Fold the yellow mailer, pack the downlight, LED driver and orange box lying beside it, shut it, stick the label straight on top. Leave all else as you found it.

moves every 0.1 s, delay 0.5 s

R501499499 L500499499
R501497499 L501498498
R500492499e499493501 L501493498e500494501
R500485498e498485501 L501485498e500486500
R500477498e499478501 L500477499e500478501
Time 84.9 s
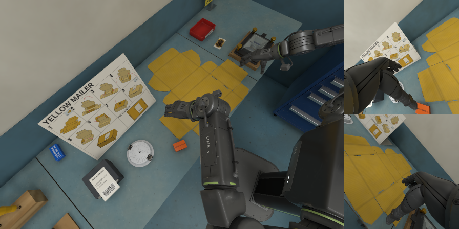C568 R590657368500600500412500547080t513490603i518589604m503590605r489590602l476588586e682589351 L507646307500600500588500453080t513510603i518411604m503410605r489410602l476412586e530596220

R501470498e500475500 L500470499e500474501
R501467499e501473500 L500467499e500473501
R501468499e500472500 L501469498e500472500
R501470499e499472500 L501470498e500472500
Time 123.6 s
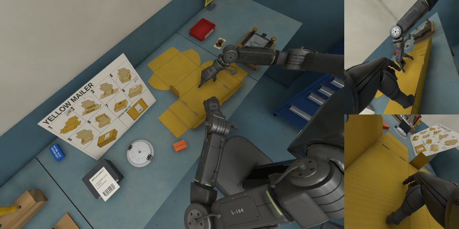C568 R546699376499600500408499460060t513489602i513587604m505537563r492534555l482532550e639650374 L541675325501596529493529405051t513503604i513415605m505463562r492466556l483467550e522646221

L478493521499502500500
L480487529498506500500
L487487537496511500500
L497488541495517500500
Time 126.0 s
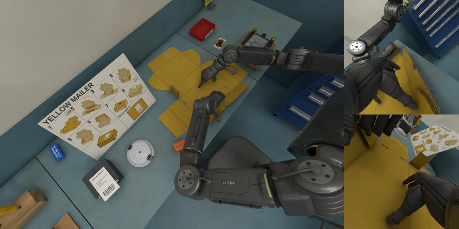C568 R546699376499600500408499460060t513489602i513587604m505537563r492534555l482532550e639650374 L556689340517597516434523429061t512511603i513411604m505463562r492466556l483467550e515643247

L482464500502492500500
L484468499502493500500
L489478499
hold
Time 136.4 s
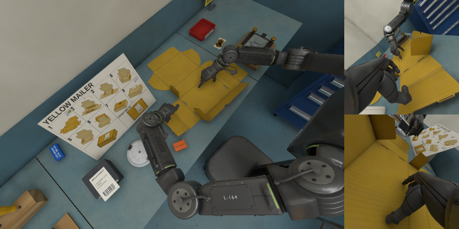C568 R546699376499600500408499460058t514490602i513585605m505537563r492534555l482532550e639650373 L497686322517597520438526426024t515484589i513432591m505463562r492466556l482467550e510633236

hold
hold
L501500500
hold
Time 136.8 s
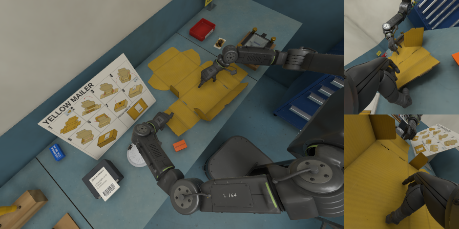C568 R546699376499600500408499460058t514490602i513585605m505537563r492534555l482532550e639650373 L491695316519596523439530426028t513489591i513432591m505463562r492466556l482467550e512637238

hold
hold
hold
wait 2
Ri502490502
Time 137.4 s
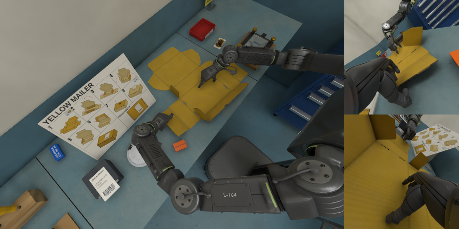C568 R546699376499600500408499460058t514490602i513585605m505537563r492534555l482532550e639650373 L491696316519596522439529426028t513489591i513432591m505463562r492466556l482467550e512638239

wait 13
L501508501501500500500
L501515501501500499500
L504516503501500499500e502505508
L507510506
L513505512499500501500
L518499516497500503500
L518485516493500506500
L515468514491500508500
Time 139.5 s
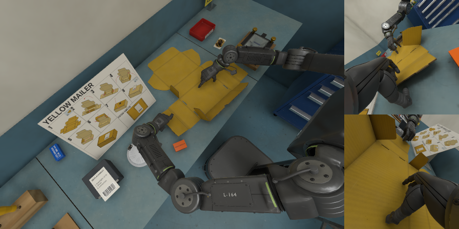C568 R546699376499600500408499460058t514490602i513586605m505537563r492534555l482532550e639650373 L491698316519595523439530427028t513489591i513432591m505463562r492466556l482467550e513639240

Ri502490502 L515454514492500507500
L519450517t499500500
L525451522
L530454527e492484507
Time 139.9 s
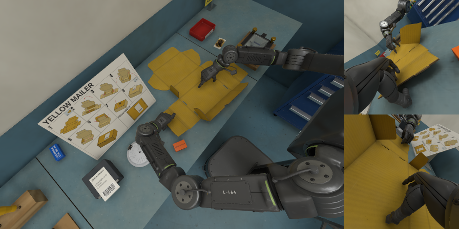C568 R546699376499600500408499460058t514490602i513586605m505537563r492534555l482532550e639650373 L495700319519596522439529426028t513489591i513432591m505463562r492466556l482467550e513639241

L535460532
L539467535t500500499
L541476537
L540484537
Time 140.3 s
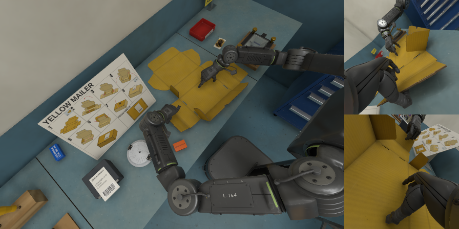C568 R546699376499600500408499460058t514490602i513586604m505537563r492534555l482532550e639650374 L500688324511598514437517424028t513489591i513432591m505463562r492466556l482467550e510633238

L536493533
Ri501490502 L531498528
L521501518
L508501507
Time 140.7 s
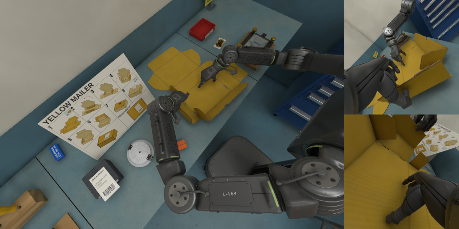C568 R546699376499600500408499460058t514490602i513586604m505537563r492534555l482532550e639650374 L510674334511599513437517424029t513489591i513432591m505463562r492466556l482467550e507629241

L490498491
L474494477e495491479
L466483470
L466474470
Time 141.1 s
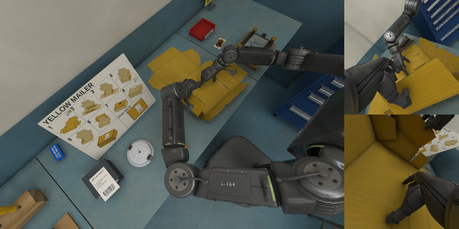C568 R546699376499600500408499460058t514490602i513586604m505537563r492534555l482532550e639650373 L523670345511599513437517424029t513489590i513432591m505463562r492466556l482467550e508630250

L476477479
L487486489
hold
hold
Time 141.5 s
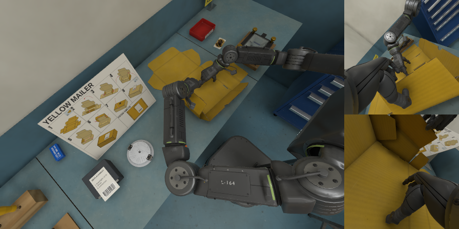C568 R546699376499600500408499460058t514490602i513586604m505537563r492534555l482532550e639650373 L522669344511599513437517424028t513489590i513432591m505463562r492466556l482467550e508629249

hold
hold
Ri502490502
hold
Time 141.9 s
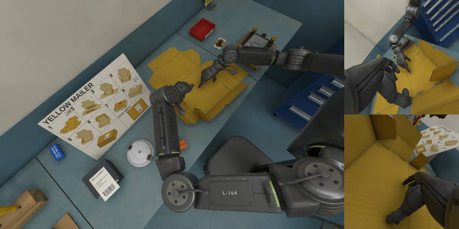C568 R546699376499600500408499460058t513490602i513586604m505537563r492534555l482532550e639650374 L513662336511598514437518424028t513489590i513432591m505463562r492466556l482467550e506625242

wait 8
Ri503490503
hold
hold
hold
Ri502490502
hold
hold
hold
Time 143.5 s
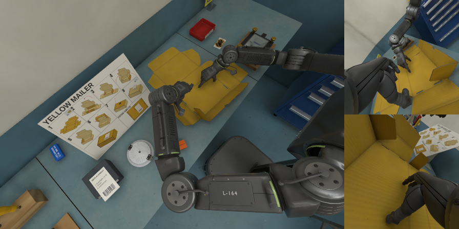C568 R546699376499600500408499460058t514490602i513586605m505537563r492534555l482532550e639650374 L513662336511598513437517424028t513489590i513432591m505463562r492466556l482467550e506625242

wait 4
Lt501501502i500499503m500500502
Lt502505508i500493509m499499513r500501505l500501501
Lt501512512i502485512m499488530r499496527l501503513
Lt500518511i503485510m498462539r497471544l499488535
Lt499516506i504489505m499450529r497451540l495458538
Lm499464513r498452521l494446523
Lt499504499i502497499m500480501r501467503l494456502
Lm500491499r501484498l499481495
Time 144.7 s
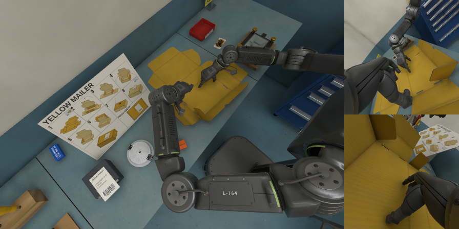C568 R546699376499600500408499460058t514490602i513586605m505537563r492534555l482532550e639650374 L512662336511598513437517424034t514492595i513427598m505464570r492467559l482468551e506625242

Ri501490502 Lm500494500l500492496
hold
hold
hold
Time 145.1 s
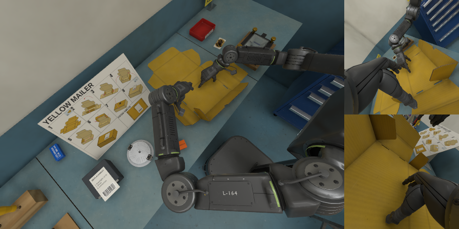C568 R546699376499600500408499460058t514490602i513586605m505537563r492534555l482532550e639650374 L512662336511598513437517424080t513509604i517413605m503417606r489421604l477425591e506625242

hold
hold
hold
R505493498 L517505514497495502500
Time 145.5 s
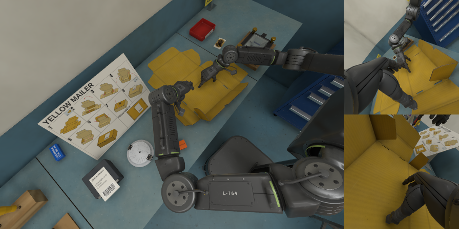C568 R546699376499600500408499460058t514490602i513586605m505537563r492534555l482532550e639650374 L513662336511598513437517424080t513510603i517411604m503410605r490410602l477413586e506625242

R506474497500501499500 L533509527493490505500
R506456497 L545514536491486506500
R507444497500502500500t498498501i500504500 L548517536491486507500
R513443494500503502500t497496500i499511498 L541529530493488506500
R520449492500505505500t497497500i499511497 L531542523495491505500e510514531
R533464489499508509500 L518554513
R545480487499510513500 L509559506
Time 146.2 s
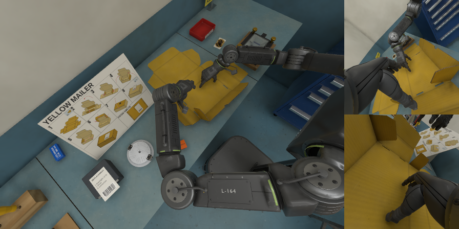C568 R546697375500600500408500460052t516493603i514579606m505537563r492534555l482532550e640650374 L516664339509599510440514421080t513510603i517411604m503410605r490410602l477412586e506625245

R554493485499512515500i500503499 L504558500
R557500483500512517500 L502552499
R558503483500513517500 L501540498
R557504483500513517500 L501529499
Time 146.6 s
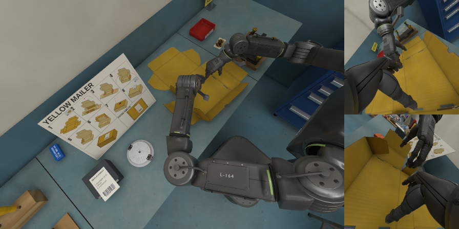C568 R550679374498600501407498463058t514490603i513586605m505537563r492534555l482532550e645646379 L530673350501600501452502412080t513510603i517411604m503410605r490410602l477412586e508628256

R557504483499513517500 L500521499500499500500
R554504483499512516500 L500517499
R538502486500508511500 L500514498
R520502492500503506500
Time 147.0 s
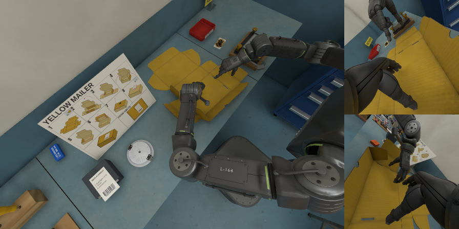C568 R565674370481598502405482476059t513490603i513586605m505537563r492534555l482532550e668647377 L532692352500600500453500412080t513510603i517411604m503410605r490410602l477412586e512636259

hold
hold
hold
Lt501498501m499499503
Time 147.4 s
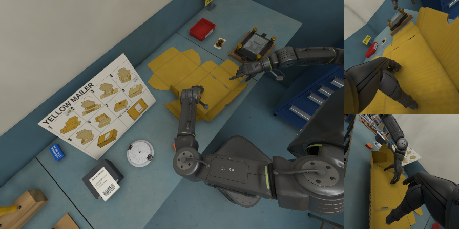C568 R584675365463593506407463491060t513490603i513587604m505537563r492534555l482532550e695641368 L532699352501600502454502411080t513511603i517411604m504410604r490410602l477412586e514639260

hold
hold
R498501502
R497501503
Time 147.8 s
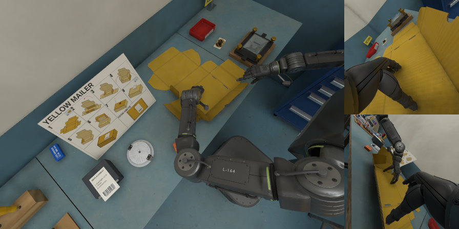C568 R589675363458591507409458493060t513490603i513587604m505537563r492534555l482532550e702638365 L532699352501600503454503411080t512512603i517411604m504411604r490410602l477412586e514639260

Lt501498500
hold
R499501501
Lm498499502
Lt501497501
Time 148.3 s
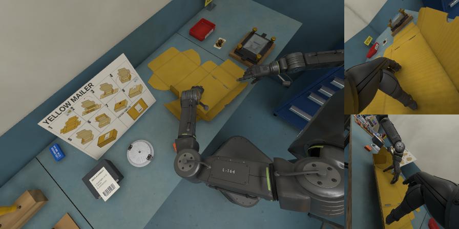C568 R589675363458591507409459493060t513490603i513587604m505537563r492534555l482532550e702638365 L532699352501600504454504411080t512511603i517411604m504411605r490410602l477412586e514639259

Lm498499502
Lt501496501
Lt502495501
hold
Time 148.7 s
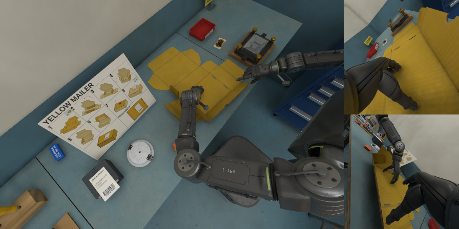C568 R588675363458591507409459493060t513490603i513587604m505537563r492534555l482532550e701638366 L532699352501600503454503411080t512511603i517411604m504410605r490410602l477412586e514639259

Lt502495501
Lt502495501
Lt502496501
L500513500496500501500
hold
hold
Lm497500501
hold
hold
L500513499
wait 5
Lm497501502
hold
R499508501
R499522501
R499535501
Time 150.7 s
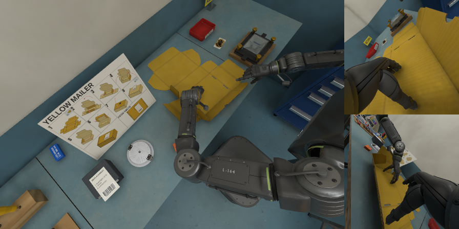C568 R588675363458591507409459493060t513490603i513587604m505537563r492534555l482532550e701638366 L532699352500600503454503411080t513510603i517411604m503410605r490410602l477412586e514639259

R499543501
R497536505 Lm498501503
R495516513
R489495520500500499500
R481481523500497498500 Lt502496500
R472477519499493496500
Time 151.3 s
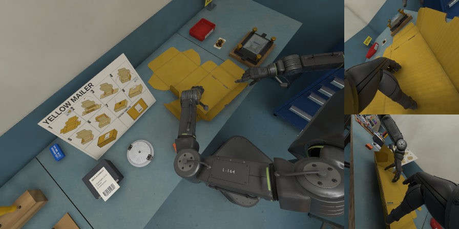C568 R588681363458591507409458493060t513490603i513587604m505537563r492534555l482532550e701640364 L532699352500600503454503411080t513510603i517411604m503410605r490410602l477412586e514639259

R465479511499487494500
R461483502499482493500t499500500 Lm498502502
R458488492499479492500 Lt501497501m498502501
R459492483499478492500
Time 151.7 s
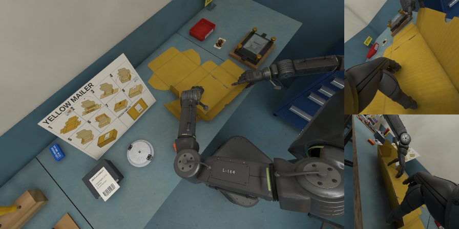C568 R587688366458591507409459493060t513490603i513587604m505537563r492534555l482532550e698642365 L532699352500600504454503411080t513510603i517411604m503410606r490410602l477412586e514639259

R462498475499478492500t499503501
R468504469498479493500t499505502
R474510465498480493500t501507502
R481514465498482494500t501508503
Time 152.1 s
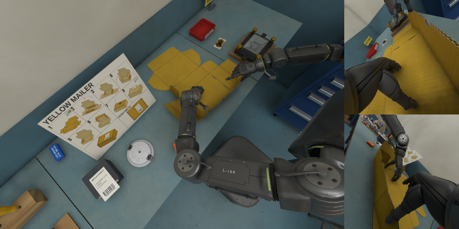C568 R577681370463593501408464482061t513488603i513587604m505537563r492534555l482532550e687639375 L532698352500600503454503411080t513509602i517411604m503410606r490410602l477412586e514639259

R488517467499483495500t502507503 Lt500496501
R494518471499487496500
R499517476499492498500
R502515482 Lm497501502
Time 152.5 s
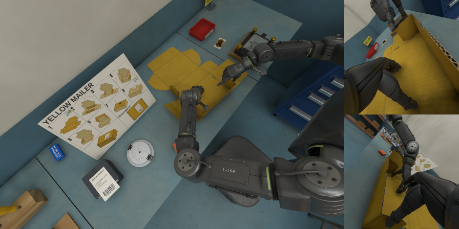C568 R565680362472596492413472460064t511485601i513587604m505537563r492534555l482532550e670642380 L532699352500600503454503411080t513510602i517411604m503411605r490410602l477412586e514639259

R503512487
R503508491t502500500
Rt502499500
R499500502 Lt499497500
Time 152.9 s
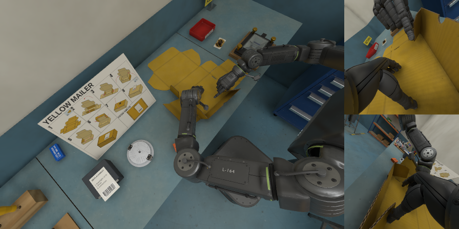C568 R560685351481597486421476443057t512492604i513587604m505537563r492534555l482532550e659646379 L532699352500600503454503411080t514510603i517411604m504410605r490410602l477412586e514639260

R496494510
R495483518500502500500t502499500
R497467526500506501500 Lm498501503
R500458527500509502500
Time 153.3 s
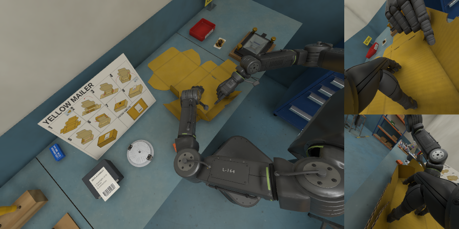C568 R561689345482597485423477441057t512492604i513587604m505537563r492534555l482532550e658648378 L532699352500600503454503411080t513510603i517411604m503410605r490410602l477412586e514639260

R502457524500509503500
R503461519501508503500t500499500
R504464517501508503500t499499500
R503471513500506502500
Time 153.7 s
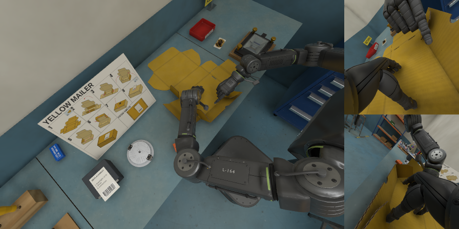C568 R561687347482597485422477441058t513491604i513587604m505537563r492534555l482532550e658647378 L532699352500600503454503411080t513509602i517411604m503410605r490410602l477412586e514639260

R502482509500504501500
hold
Lm497501501
hold
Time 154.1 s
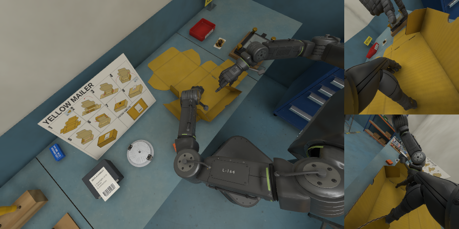C568 R561673355478597488418475449059t514490604i513587604m505537563r492534555l482532550e662642382 L532699352501600503454503411080t513509602i517411604m503410606r490410602l477412586e514639259

R499501501 Lm497502501
Lt498497501
hold
hold
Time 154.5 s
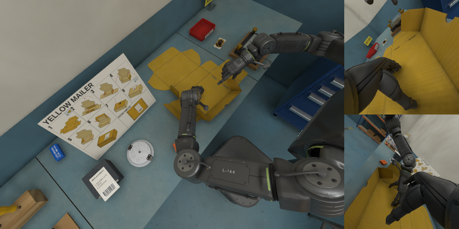C568 R562665358475596490415474454060t513490603i513587604m505537563r492534555l482532550e664638384 L532699352501600503454503411080t513509602i517411604m503410606r490410602l477412586e514639259

Lm498501502
hold
hold
hold
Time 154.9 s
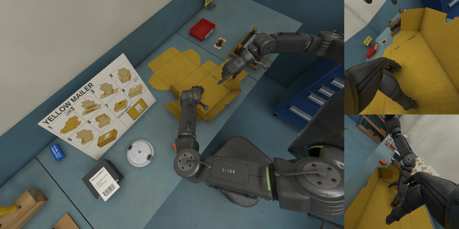C568 R562665358475596490415474454060t513490603i513587604m505537563r492534555l482532550e664638384 L532699352500600503454503411080t513510602i517411604m503410605r490410602l477412586e514639259

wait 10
Lm498500502
Lm498500503
hold
hold
Lt498497500
hold
hold
hold
Lm498501501
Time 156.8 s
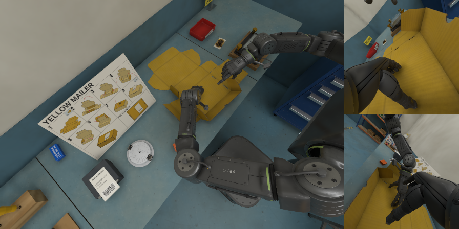C568 R562665358475596490415474454060t513490603i513587604m505537563r492534555l482532550e664638384 L532698352501600503454503411080t513509603i517411604m503410606r490410602l477412586e514639259

R500503509t500505501i500496501
R502507529500503498500t500509500i500490497
R504512548500505497500t500512495i500488491
R505515560500506496500t500513489i500490489
R505517564500506496500t500512487i500492488
R502518564500506496500t500508495i500499500
R498520563500506496500t500511501i501488498m500500498r500500498l500500498
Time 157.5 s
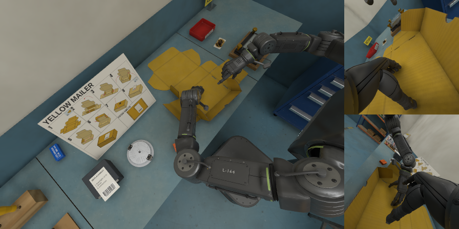C568 R562665359476596490415474454056t513492604i513584605m505537563r492534555l482532550e664638384 L532699352501600503454503411080t513509602i517411604m503410605r490410602l477412586e514639259

R492523562501506497500t500502498i500498498m500500499r500501500l500501500 Lm499502501
R488526561501506497500t500508496i501491496m500500499r500500499l500500499
R484528559502506497500t500497496i500504498m500500501r500500501l500500501
R484532551502505498500 Lm498502502
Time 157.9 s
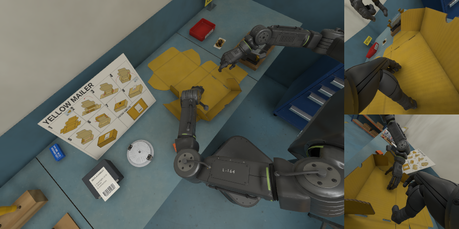C568 R564670378479597491412477459032t513508593i513570593m505537563r492534555l482532550e665637385 L532699352500600503454503411080t513509602i517411604m503410605r490410602l477412586e514639259

R488540537i499504499
R494540523501502499500 Lm498502503
R498530511 Lt497496501
R499515504501501499500
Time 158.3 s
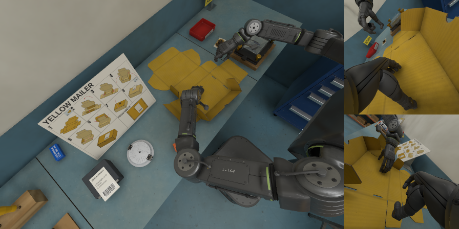C568 R562678399482598492408480465022t513515591i514563592m505537561r492534555l482533550e659637385 L532699352500600503454502411080t513510602i517411604m504410604r490410602l477412586e514639260

R499506501
hold
hold
Lt497496500
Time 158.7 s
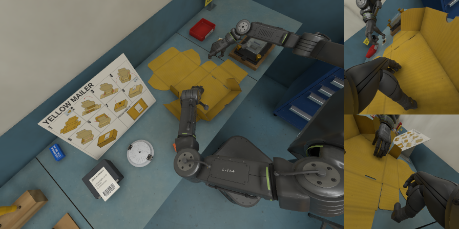C568 R558690411483598494407482468028t513511591i513567591m505537562r492534555l482533550e647640383 L532699352500600503454502411080t513510602i517411604m504410604r490410602l477412586e514639260

hold
hold
Lt497496501
hold
hold
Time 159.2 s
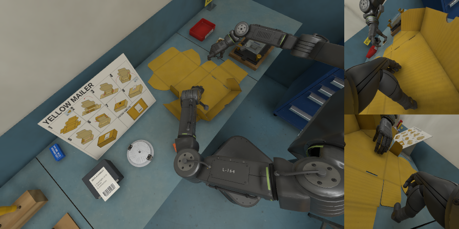C568 R558692412484598495407483469028t513511591i513567591m505537562r492534555l482533550e645641382 L532699352500600503454503411080t513510603i517411604m504410605r490410602l477412586e514639259

hold
hold
Lt496496500
hold
hold
Lm497501502
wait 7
Lm498502502
hold
R499503501
R499513501
R499523501
R499526501
R499523501
R498517500
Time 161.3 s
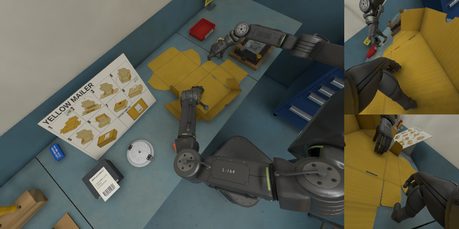C568 R558692411484598495407483469028t513511591i513567591m505537562r492534555l482533550e645641382 L532699352501600503454503411080t513509602i517411604m503410605r490410602l477412586e514639259

R497512499
R496508498
R495505497
R495505496
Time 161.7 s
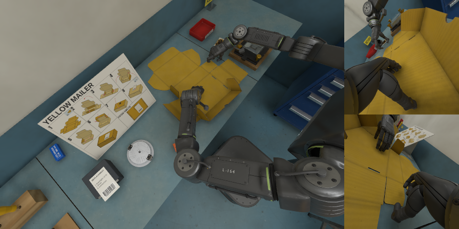C568 R558697412484598494407483469028t513511591i513567591m505537562r492534555l482533550e643642381 L532699352501600503454503411080t513509602i517411604m503410605r490410602l477412586e514639259

R495504496
R496503497 Lt497497501m499503503
R496502498
R496498498
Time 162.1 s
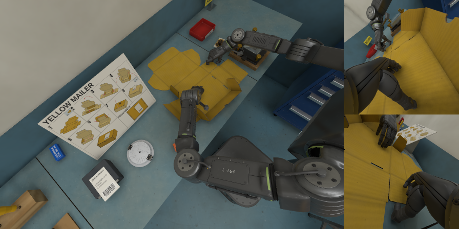C568 R557701411483598495407483469028t513511591i513567591m505537562r492534555l482533550e640643379 L532699352500600503454503411080t513509602i517411604m503410605r490410602l477412586e514639259

R496494498 Lt498496501m499502502
R495489497t502502499e506495504
R495485496 Lm499501502
R493483494t503504498
